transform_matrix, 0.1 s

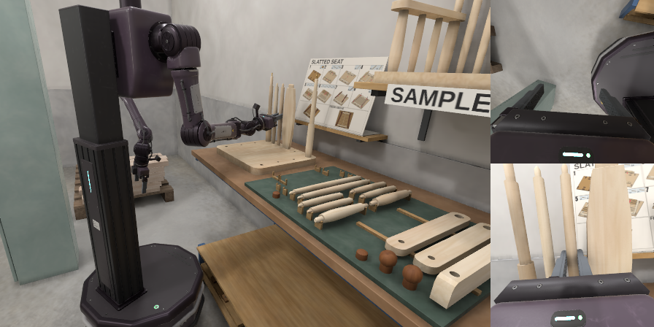R 650 -284 955, 92 -33 23, -33 -94 0, 18. L 188 269 574, -1 23 -97, -29 -93 -22, 110. Base. Camera -567 -951 1162, 77 55 -32, 59 -80 3
right matrix: -0.214 -0.335 0.918 0.650 0.077 -0.942 -0.326 -0.284 0.974 0.001 0.227 0.955; gripper: 0.018
left matrix: 0.956 -0.292 -0.008 0.188 -0.283 -0.932 0.227 0.269 -0.073 -0.215 -0.974 0.574; gripper: 0.110
base: 0.000 0.000 0.000

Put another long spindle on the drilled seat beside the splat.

right matrix: -0.214 -0.335 0.918 0.650 0.076 -0.942 -0.326 -0.285 0.974 0.000 0.227 0.955; gripper: 0.030
